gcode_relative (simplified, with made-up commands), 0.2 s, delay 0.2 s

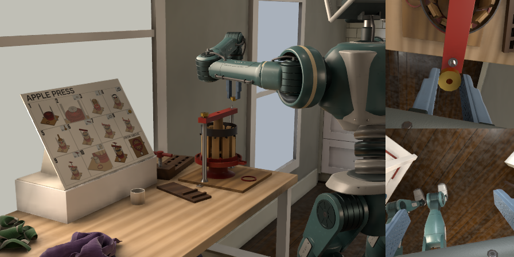R 371 -295 275, 1 1 -100, 0 -100 -1, 110. L 541 204 294, -1 0 -100, 83 55 -1, 28. Base. Camera -1296 1006 601, 92 -32 -21, -33 -94 0

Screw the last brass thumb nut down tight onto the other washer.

T2 G91 G1 X0.4 Y-0.3 Z0.0 A0.0 B0.0 C0.0 S0.2
